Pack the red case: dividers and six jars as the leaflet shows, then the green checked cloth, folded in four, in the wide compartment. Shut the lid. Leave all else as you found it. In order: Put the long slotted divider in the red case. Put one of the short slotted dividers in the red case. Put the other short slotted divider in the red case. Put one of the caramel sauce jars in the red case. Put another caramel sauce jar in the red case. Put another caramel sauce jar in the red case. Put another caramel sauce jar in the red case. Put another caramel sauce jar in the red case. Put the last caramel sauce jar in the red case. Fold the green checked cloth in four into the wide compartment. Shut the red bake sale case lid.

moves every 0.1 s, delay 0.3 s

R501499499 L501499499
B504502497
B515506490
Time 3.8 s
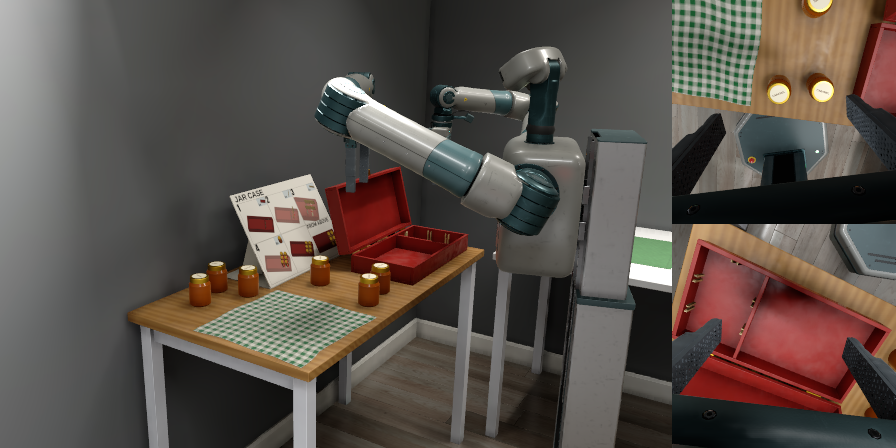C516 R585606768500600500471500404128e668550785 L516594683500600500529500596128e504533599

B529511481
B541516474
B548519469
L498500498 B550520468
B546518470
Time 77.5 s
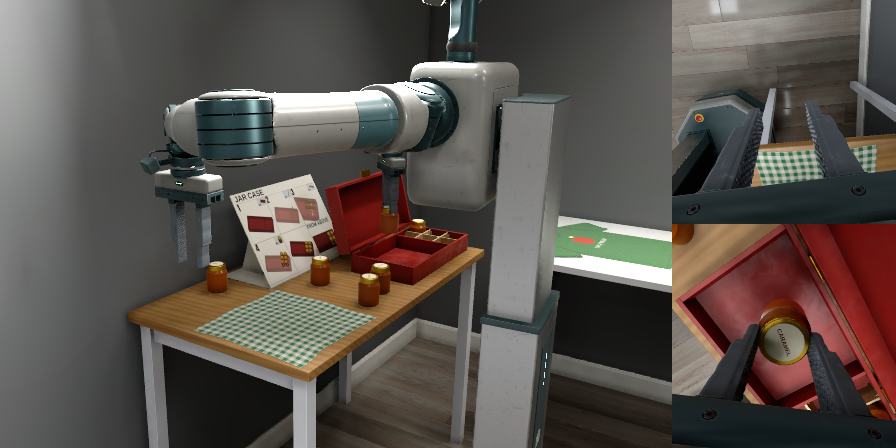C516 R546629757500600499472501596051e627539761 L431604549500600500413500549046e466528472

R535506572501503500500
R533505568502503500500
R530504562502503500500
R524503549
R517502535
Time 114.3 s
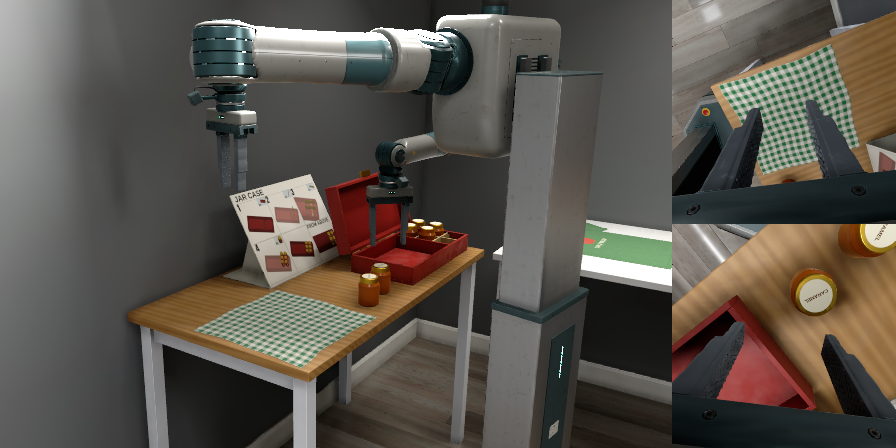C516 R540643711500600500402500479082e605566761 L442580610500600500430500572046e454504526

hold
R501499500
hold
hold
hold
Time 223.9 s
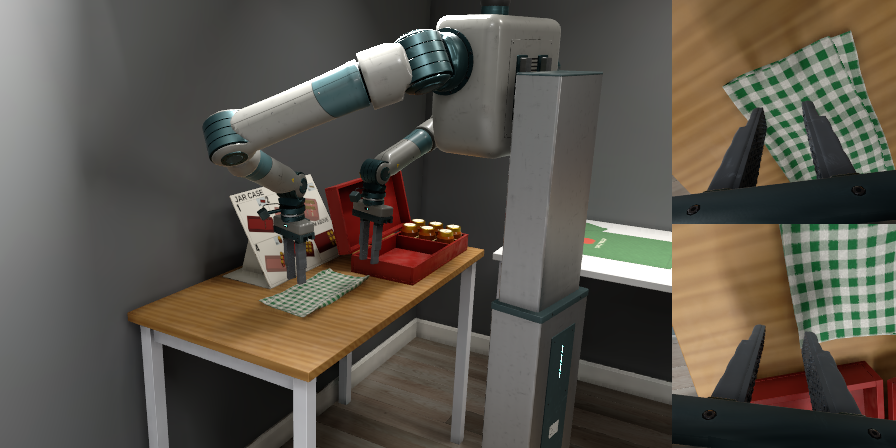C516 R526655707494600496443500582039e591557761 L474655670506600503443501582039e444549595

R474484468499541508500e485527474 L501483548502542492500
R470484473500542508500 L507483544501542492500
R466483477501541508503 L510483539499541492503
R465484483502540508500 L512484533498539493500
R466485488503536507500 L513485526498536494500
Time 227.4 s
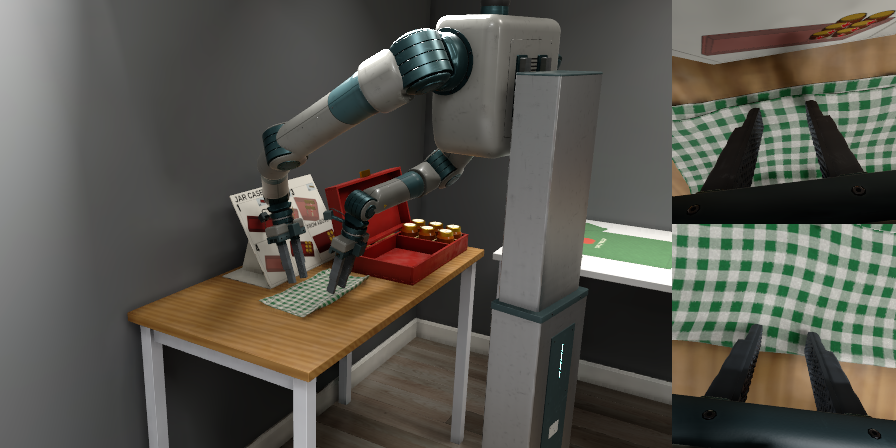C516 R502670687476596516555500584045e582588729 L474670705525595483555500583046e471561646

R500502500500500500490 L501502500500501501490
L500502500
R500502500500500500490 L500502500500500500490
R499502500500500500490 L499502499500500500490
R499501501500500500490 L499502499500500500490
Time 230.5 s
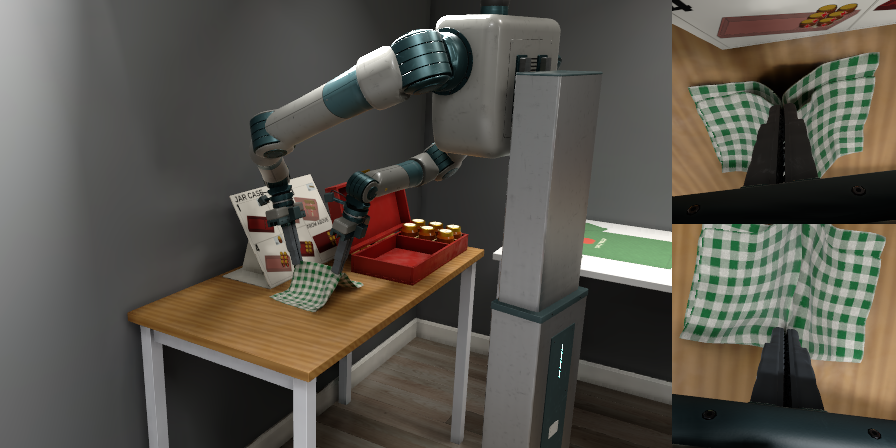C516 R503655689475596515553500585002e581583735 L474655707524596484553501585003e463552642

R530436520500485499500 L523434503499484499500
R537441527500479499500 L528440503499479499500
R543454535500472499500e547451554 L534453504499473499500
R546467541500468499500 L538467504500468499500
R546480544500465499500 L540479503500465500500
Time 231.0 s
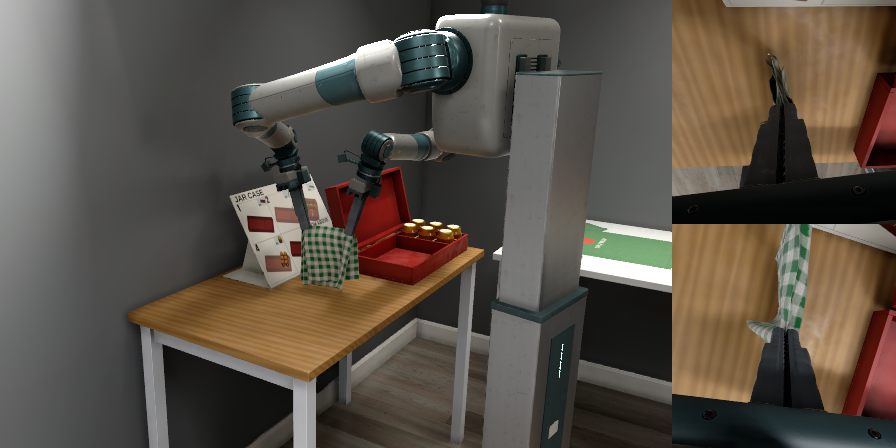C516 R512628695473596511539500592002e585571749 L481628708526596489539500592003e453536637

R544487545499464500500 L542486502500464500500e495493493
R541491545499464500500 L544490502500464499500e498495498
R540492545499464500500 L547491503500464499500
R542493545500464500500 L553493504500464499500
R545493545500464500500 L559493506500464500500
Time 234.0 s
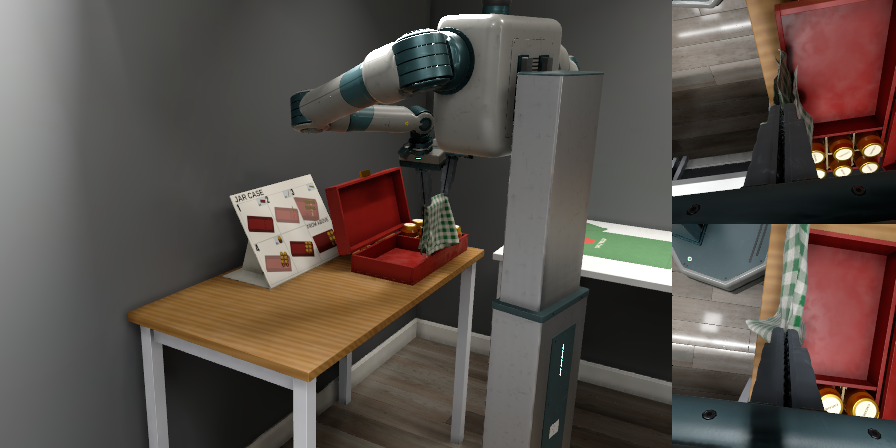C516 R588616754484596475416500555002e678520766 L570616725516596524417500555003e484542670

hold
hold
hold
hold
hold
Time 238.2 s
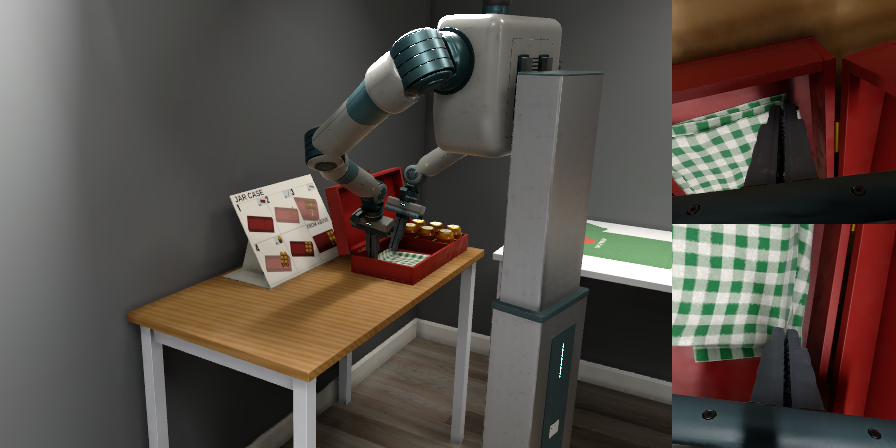C516 R551669779473595483417486554002e633554770 L532669750505595531417487554002e494564663

R524453483e529469507 L523453483498500497500
R526449482498500497500 L525450482498500497500
R527448481498500497500 L526448481498500497500
R528447480497500497500 L527447481497500497500e489473507
R528446480497499497500 L527447480e491471509
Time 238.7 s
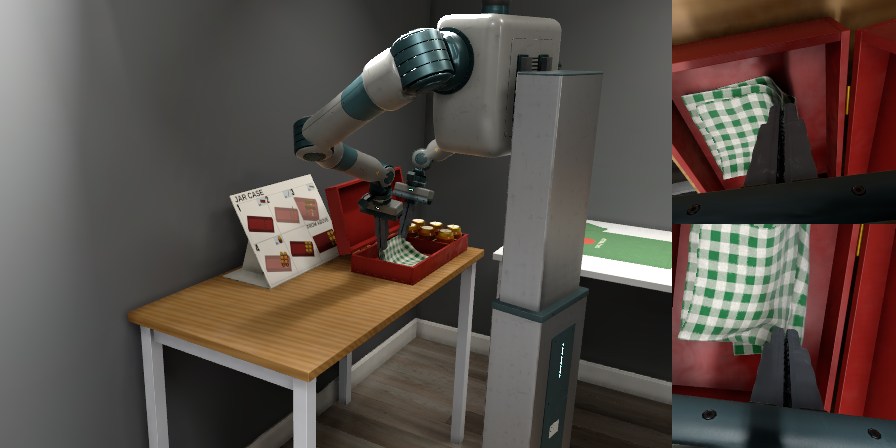C516 R558654774476595481417490554002e643544773 L540654745508595530416490554002e487558663

R529446480498499497500 L528447480498500498500
R530448479498499497500 L529449479498500498500
R532452478498500497500 L531453477497500497500
R533456476498500497500 L533458476
R536463474497500497500 L536464475498500497500
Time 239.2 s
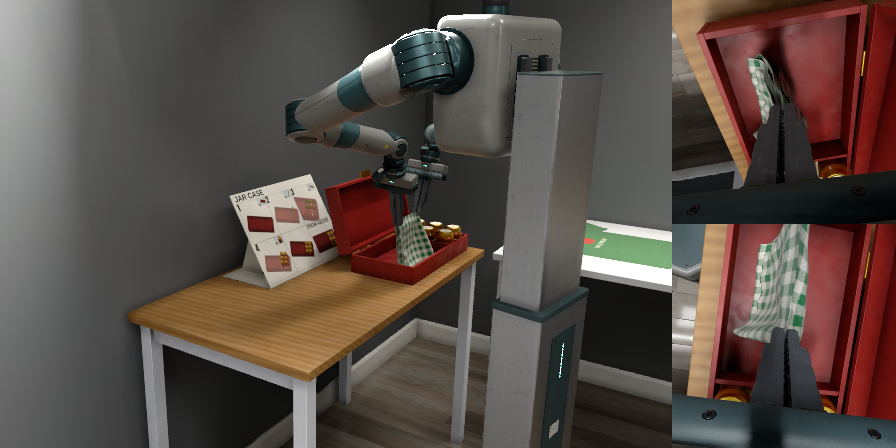C516 R570633767480596479416494554002e657531773 L551633738512595528416495554002e481547665

R539469473498500497500 L538471473498500498500
R540480473 L538480473498500498500
R538489474 L537489474
R533497477499500499500 L533497477
R527500481 L526501481
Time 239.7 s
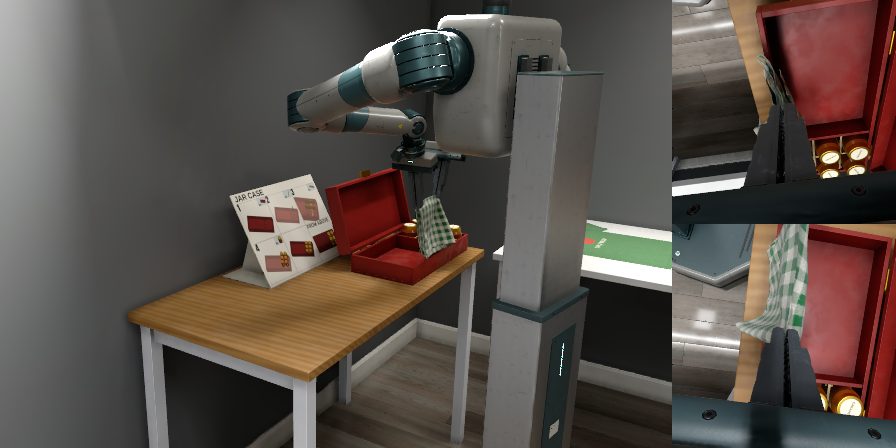C516 R582618759483596477416498555002e673522769 L564618729515596525416499554002e482541669

R517501488 L516502487
L507501493
hold
R500499498
hold
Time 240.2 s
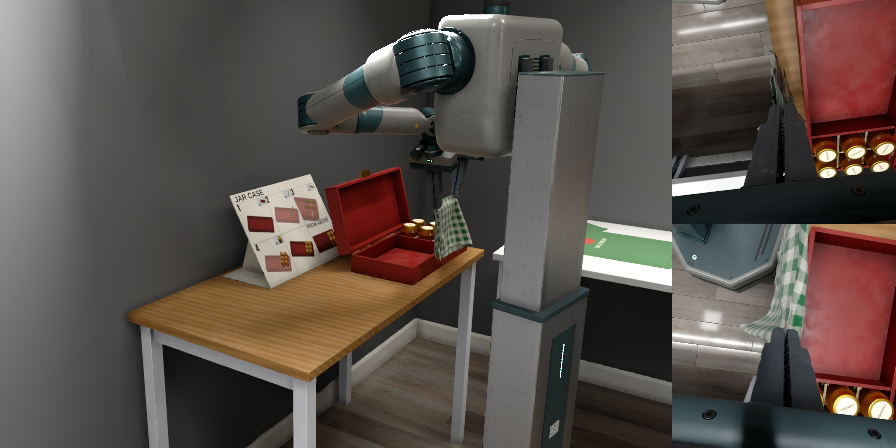C516 R596616750484596476416499555002e684518763 L577616721516596524416500554002e488543672

hold
hold
hold
hold
hold
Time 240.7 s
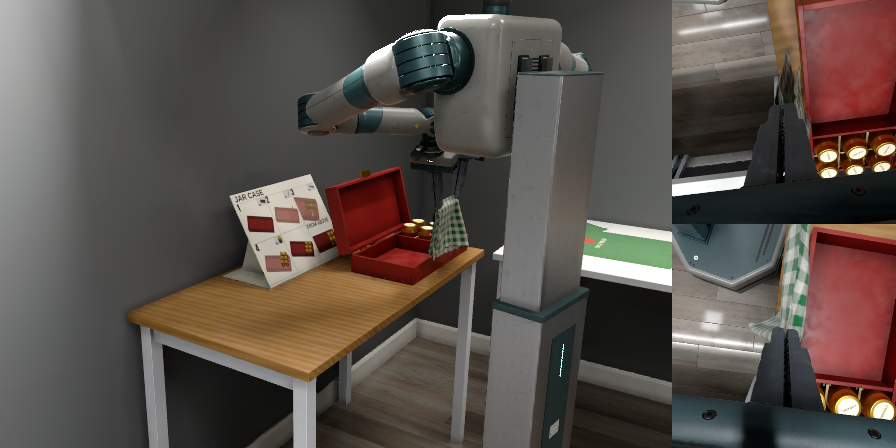C516 R596616750484596476416500554002e684518763 L577616721516596524416500554002e489543672

hold
hold
hold
hold
hold
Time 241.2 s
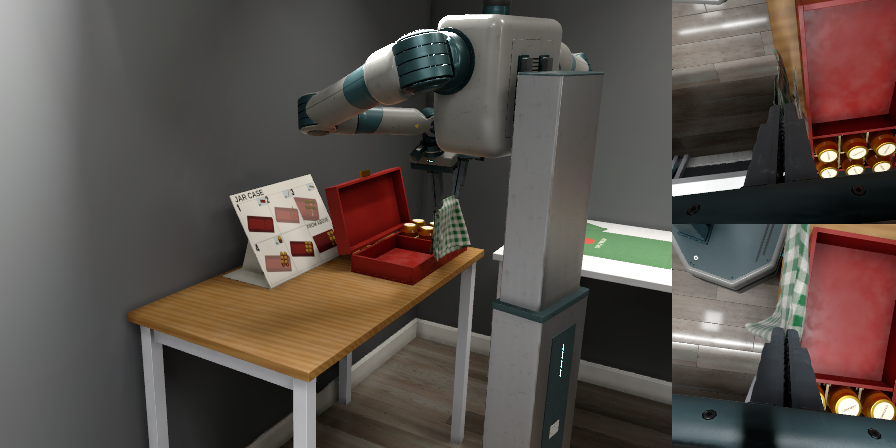C516 R596616750484596476416500555002e684518763 L577616721516596524416500554002e489543672

hold
hold
hold
hold
hold
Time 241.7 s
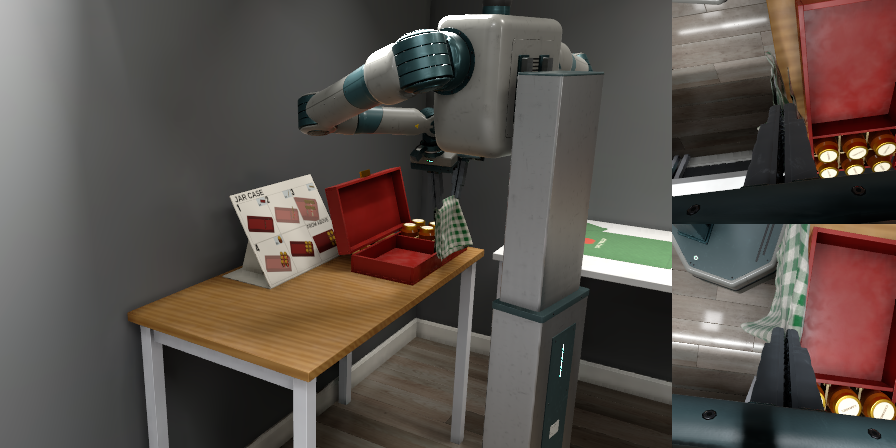C516 R596616750484596476416500555002e684518763 L577616721516596524416500554002e489543672

hold
hold
hold
hold
hold
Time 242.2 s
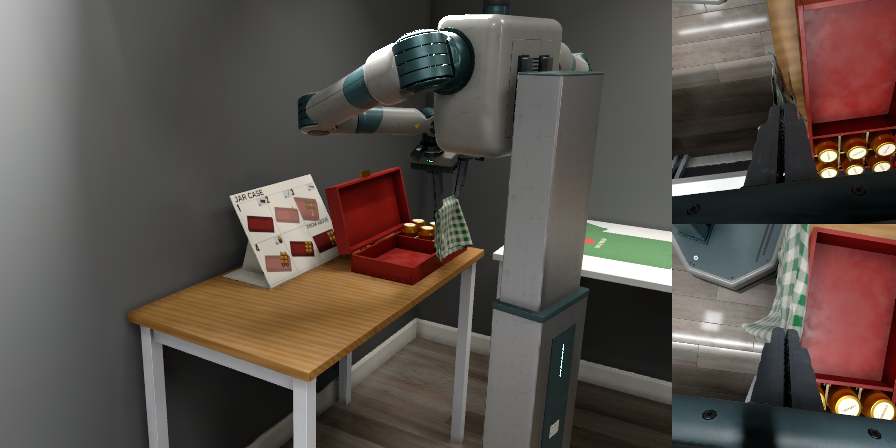C516 R596616750484596476416500555002e684518763 L577616721516596524416500554002e489543672

hold
hold
hold
hold
hold
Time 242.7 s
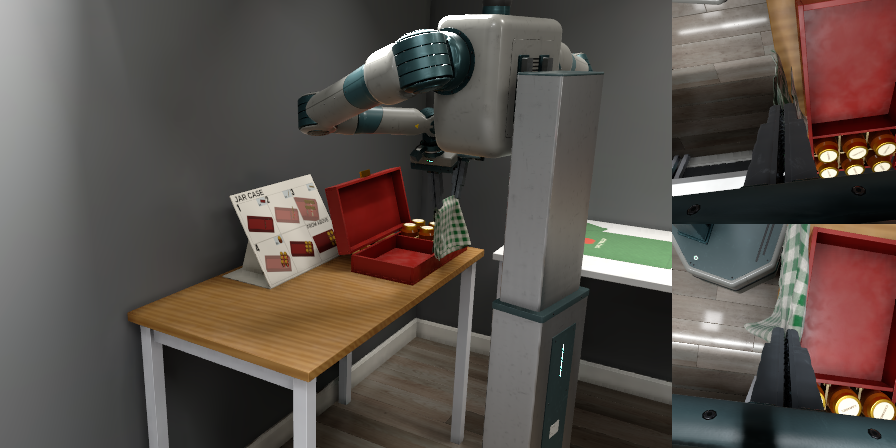C516 R596616750484596476416500555002e684518763 L577616721516596524416500554002e489543672

hold
hold
hold
hold
hold
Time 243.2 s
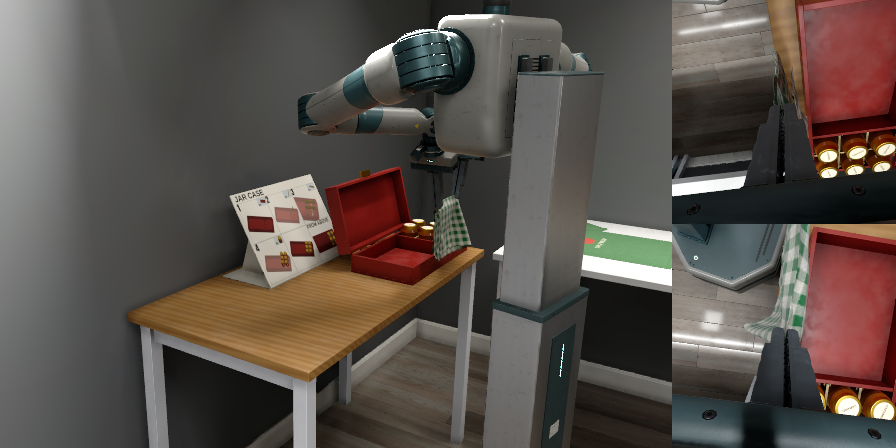C516 R596616750484596476416500555002e684518763 L577616721516596524416500554002e489543672

hold
hold
hold
hold
hold
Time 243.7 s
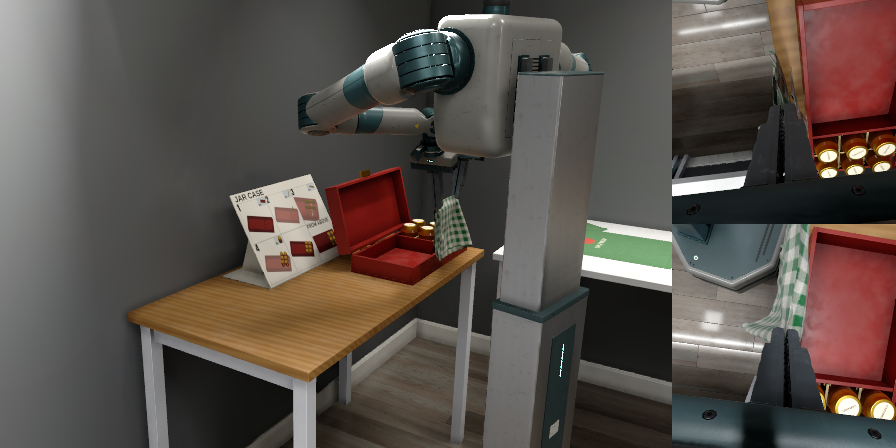C516 R596616750484596476416500555002e684518763 L577616721516596524416500554002e489543672

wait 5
R500500499 L500500498
R499508499 L499508499501500501500
R498518500501500501500 L498518500e503507499
R497528501 L496529501501500502500
R493534504502500502500e486512507 L493534503502500502500
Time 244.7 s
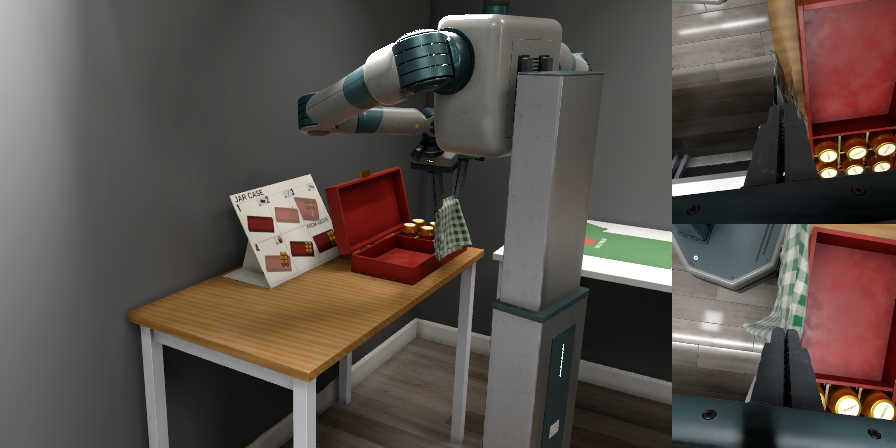C516 R596617750484596476416500555002e684518763 L577617721516596524416500554002e489543672

R484533509502500502500e478514511 L484534508
R474530516502500503500e471515514 L473530515502500502500
R466525521502500502500 L465525521501500502500
R461523524502500502500 L460523524502500502500
R460522525502500502500 L460523525502500502500
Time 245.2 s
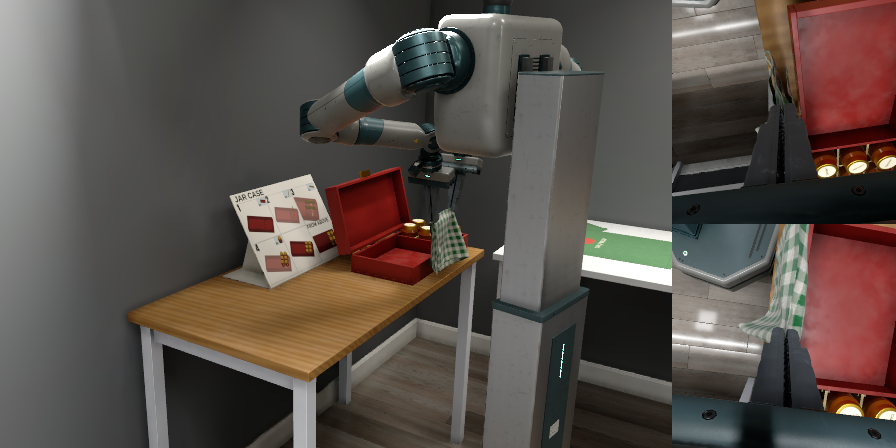C516 R593629752482596477416497554002e680522765 L574629723513596526416497554002e490548671

R461524524502500502500 L461524524502500502500
R464526523502500502500 L464527522502500502500
R467529521503500502500 L466529520502500502500
R468531520503500503500 L468531519502500503500
R469533519 L469533519
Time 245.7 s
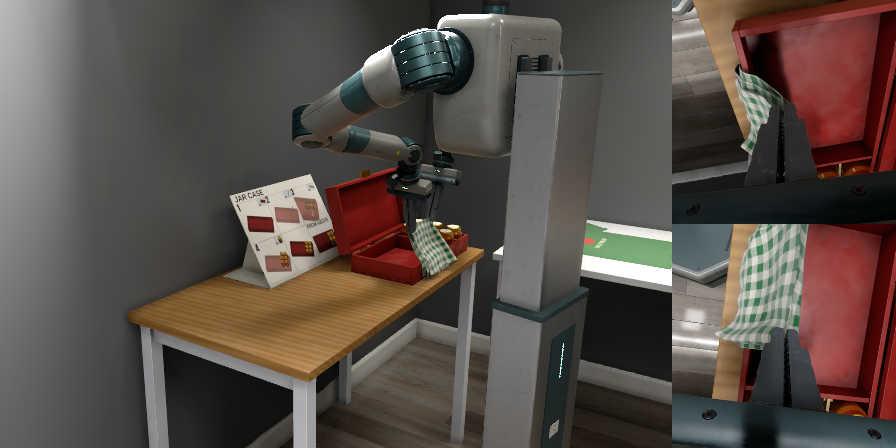C516 R577639762479595478416494554002e665530771 L558639733511596527416494554002e485550667

R470534519502500503500 L469534518502500503500e508511499
R470534519 L469534518
R471534519503500502500 L470534518502500502500
R472533517503500502500 L471534517502500502500
R475530515503500502500e467523496 L475530515502500503500
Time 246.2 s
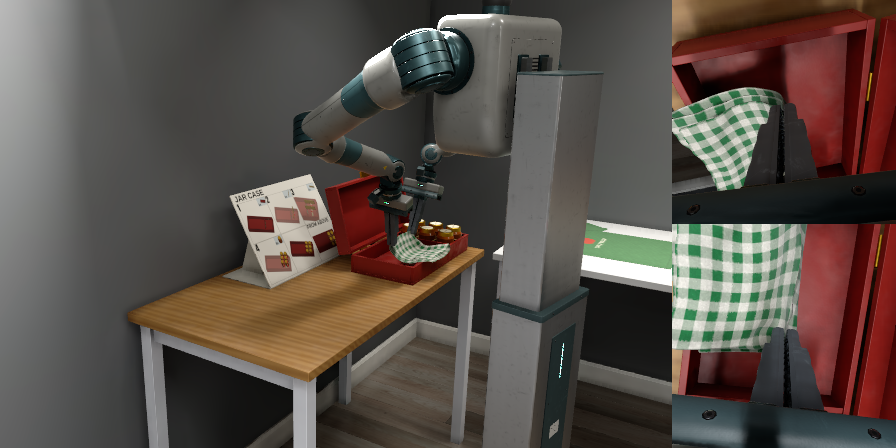C516 R564653771476595480416491554002e650540773 L545653742508595529417490554003e486555664

R479526513502500502500e471521495 L480527512
R484522510502501502500e475517496 L484522509
R488518508 L487518507501499501500
R492512504 L492512504
R496506502501500500500
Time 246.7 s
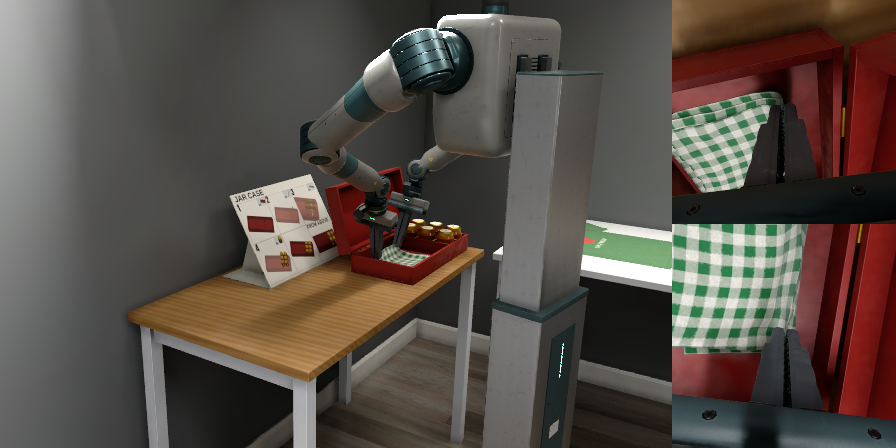C516 R553666778474595482416487553002e637549771 L534666749505595531417487554002e491560664

hold
hold
hold
hold
hold
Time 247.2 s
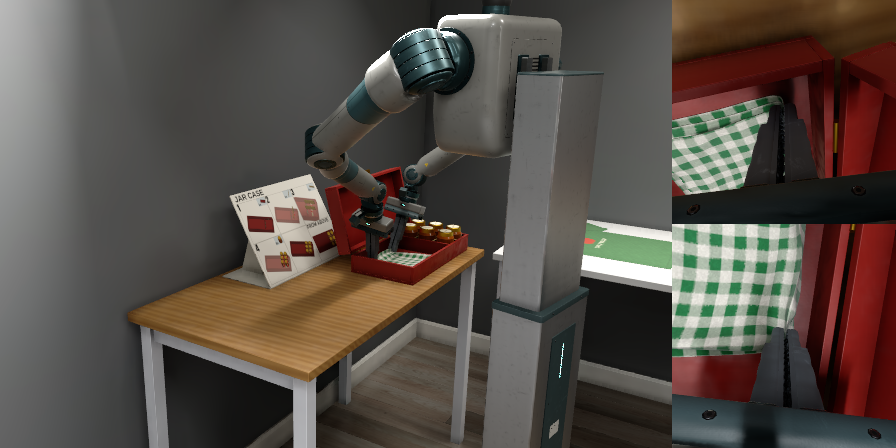C516 R550670779473595483417486554002e632553770 L532670751505595532417486554003e494563664

hold
hold
R501500499500500500519 L499500497500500501518
hold
hold
L501498499500500500500
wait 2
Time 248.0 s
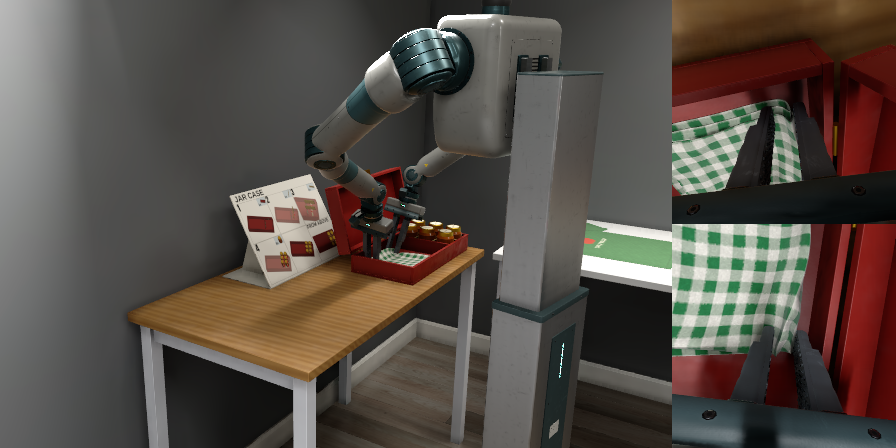C516 R550671780473595483417486554021e632553770 L531671750504595532417486554021e494563664

L500499498
hold
hold
hold
hold
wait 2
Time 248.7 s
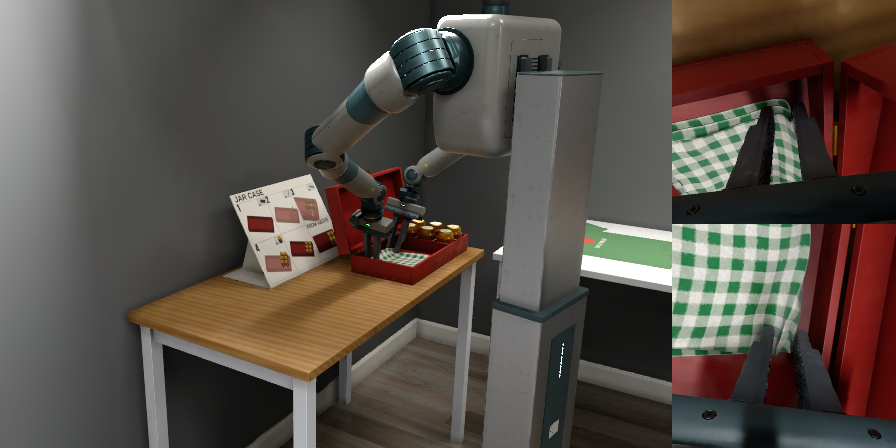C516 R550671780473595483417486554021e632553770 L531671750504595532417486554021e494563664

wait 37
R502493499 L501494497
R506484500 L501485493
R510473501 L502474489
R514463502500501499500 L502465484
R514453502500505498506 L501460477499500500500
R512445502498512496500 L500459469497500500500
R509438501497521493511 L498459458494500500500e469471493
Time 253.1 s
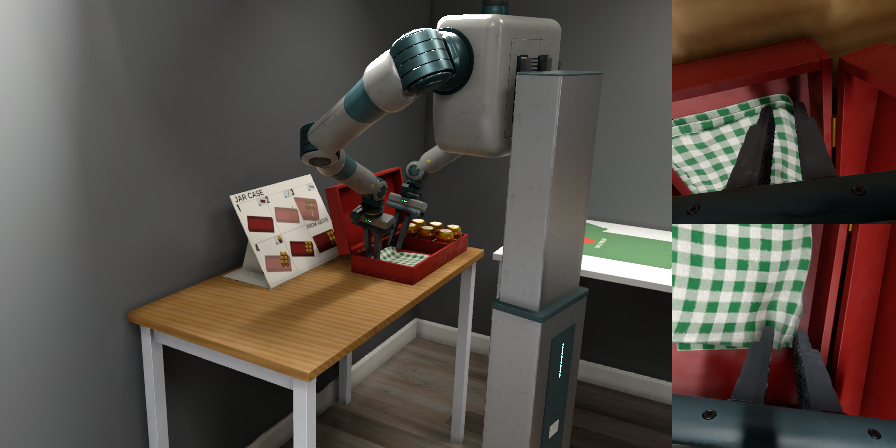C516 R552666780473595483417486554021e634550771 L532666749504595532417486554021e491561664

R505431499496529490500 L496460447491500501500
R502427499495535488510 L494459437489500501500
R499425499496538488500 L492459431487500502500
R495427501496540488510e496466508 L492458429487500502500
R489430504497540488500 L492458429486501502500
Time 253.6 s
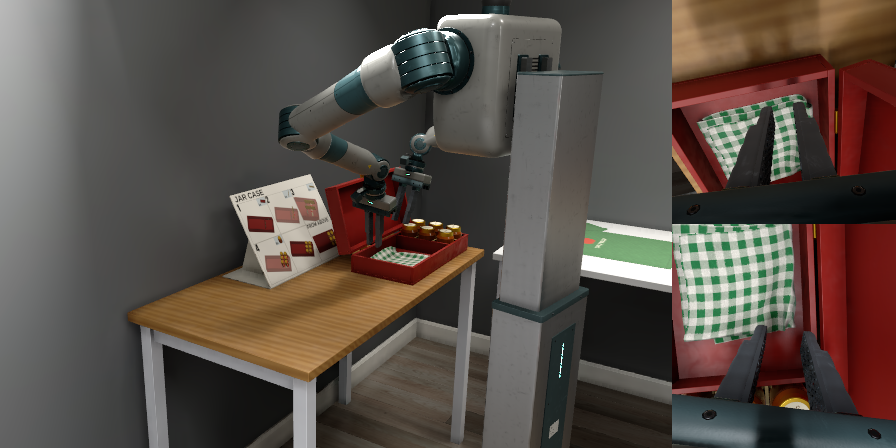C516 R556642781477596486432494573046e644537775 L531649734504596526417488554021e477551660

R481436510498541489509 L492459431487500502500e475468486
R473442515499541489500 L492462435487500501500e478468487
R464449521500541490510 L493468445489500501500
R456456527501540490500 L495476457491500501500
R451462530502540491508 L497484471
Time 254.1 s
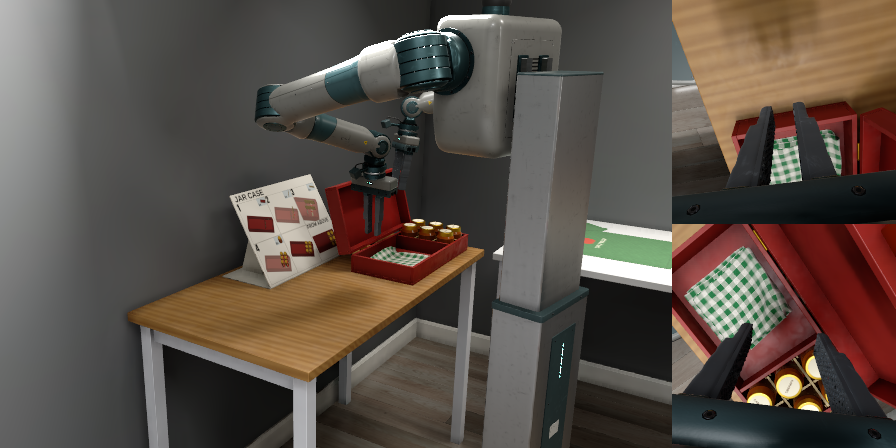C516 R552613783487599492483505598065e643523778 L528632706501600510417495556021e464538653

R449466532502538492500
R455474528503532494503 L500496493498500500500
R467485520503523496500
R481494512503514497500
R492499505502507499500 L501499498
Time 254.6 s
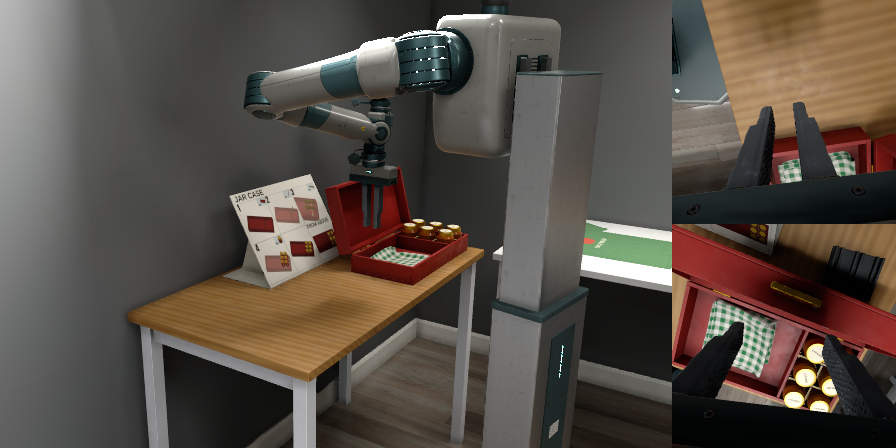C516 R534597795497600497539503592086e621516780 L527624692500600501417500556021e459530649

hold
R500499499
hold
hold
hold
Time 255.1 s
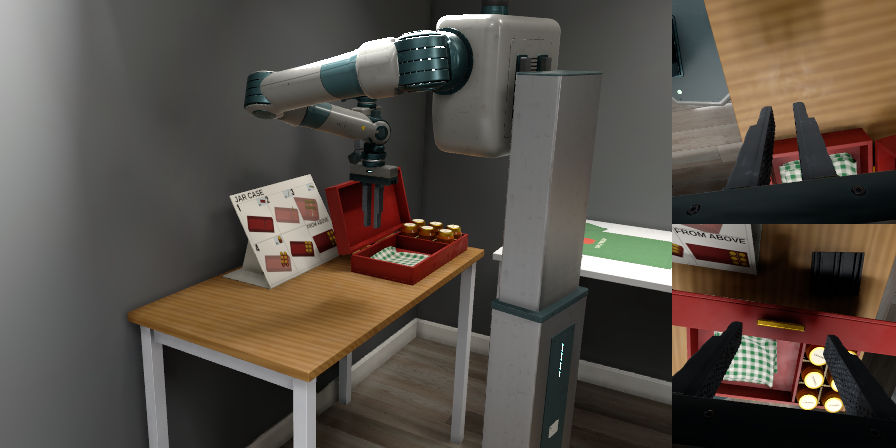C516 R527595800500600500554500584086e609515778 L527624692500600500417500556021e459530649

hold
hold
R499498498 L499500498
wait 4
R500506497500500500497
R499514497500500500495
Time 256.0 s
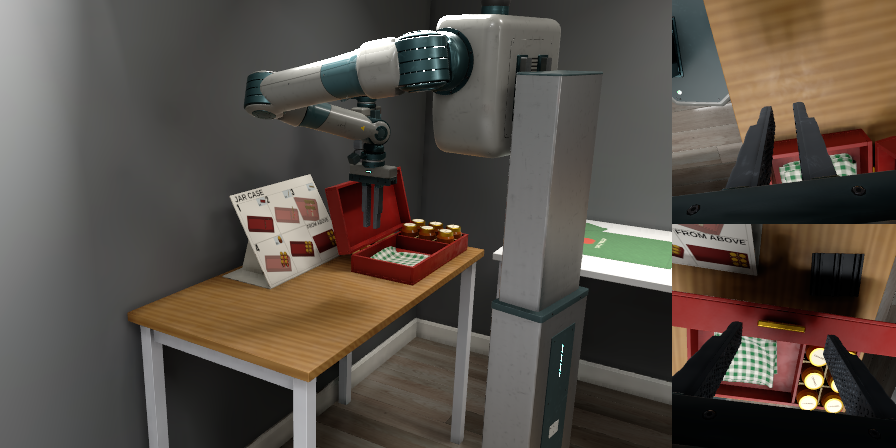C516 R526595800500600500554500584086e608515778 L527624692500600500417500556021e459530649

R498523497
R497527497
R498526497
R499522497
R499513498
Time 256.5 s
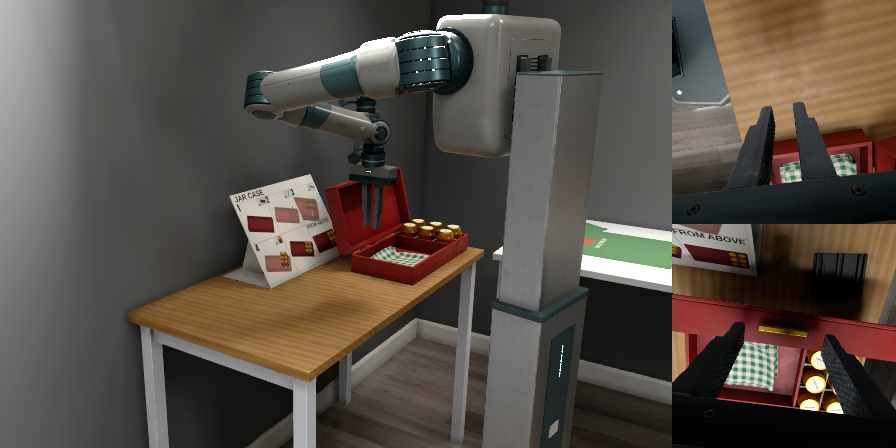C516 R526600800500600500554500584081e608517778 L526624692500600500417500556021e459530649

hold
R500501498
hold
R500499498500500500473
hold
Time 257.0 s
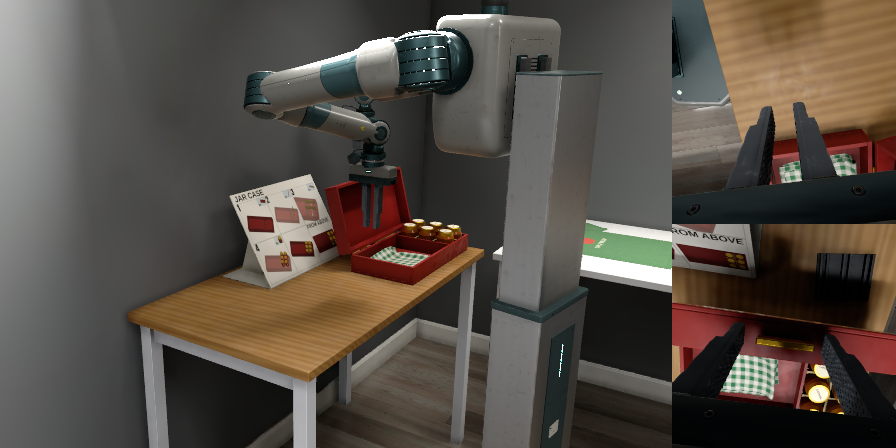C516 R525607799500600500554500584081e606521777 L526624692500600500417500556021e459530649

hold
hold
hold
R499498497500500500492 L500499498
hold
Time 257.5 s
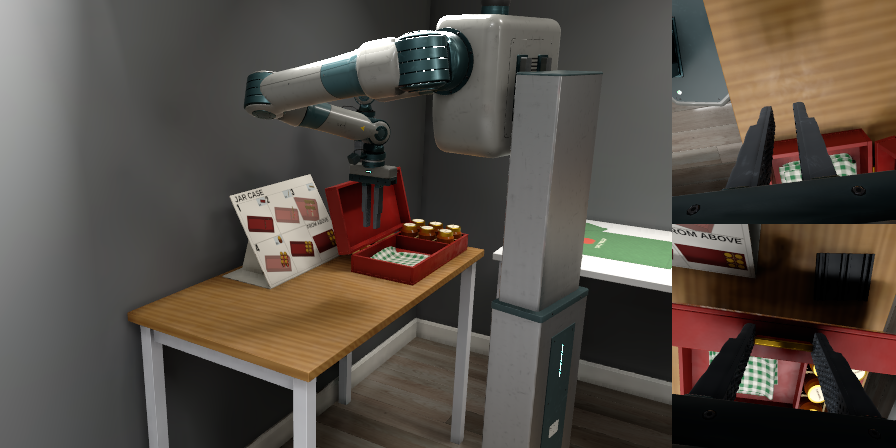C516 R526607800500600500554500584060e606521777 L527624692500600500417500556021e459530649

hold
R508496492
R517493485e518494503
R531490476e532491506
R543489469
R550492464
R554496461
R554502461
R554507461
